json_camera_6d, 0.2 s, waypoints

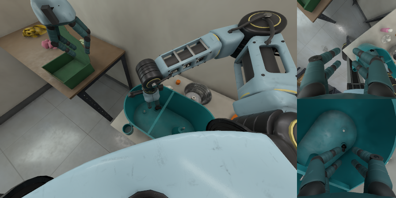R 14 3 504, 5 35 94, -26 -90 35, 24, tips 19 -20 131, 19 20 131, -19 20 132, -19 -20 132. L -239 -176 342, 0 48 88, 96 -25 14, 28, tips 19 22 131, 19 -22 131, -19 -22 131, -19 22 131. Base. Camera 611, 0 -48 -88
{"right": {"position": [0.014, 0.003, 0.504], "rotation": [-0.964, 0.263, -0.043, -0.261, -0.900, 0.348], "gripper": 0.024, "thumb": [0.019, -0.020, 0.131], "index": [0.019, 0.020, 0.131], "middle": [-0.019, 0.020, 0.132], "ring": [-0.019, -0.020, 0.132]}, "left": {"position": [-0.239, -0.176, 0.342], "rotation": [-0.288, -0.842, 0.456, 0.958, -0.253, 0.138], "gripper": 0.028, "thumb": [0.019, 0.022, 0.131], "index": [0.019, -0.022, 0.131], "middle": [-0.019, -0.022, 0.131], "ring": [-0.019, 0.022, 0.131]}, "base": [0.000, 0.000, 0.000]}

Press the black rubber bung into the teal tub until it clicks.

{"right": {"position": [0.016, 0.009, 0.551], "rotation": [-0.991, 0.128, 0.030, -0.115, -0.956, 0.271], "gripper": 0.024, "thumb": [0.019, -0.020, 0.131], "index": [0.019, 0.020, 0.131], "middle": [-0.019, 0.020, 0.132], "ring": [-0.019, -0.020, 0.132]}, "left": {"position": [-0.239, -0.176, 0.342], "rotation": [-0.288, -0.843, 0.455, 0.958, -0.253, 0.138], "gripper": 0.028, "thumb": [0.019, 0.022, 0.131], "index": [0.019, -0.022, 0.132], "middle": [-0.019, -0.022, 0.132], "ring": [-0.019, 0.022, 0.131]}, "base": [0.000, 0.000, 0.000]}
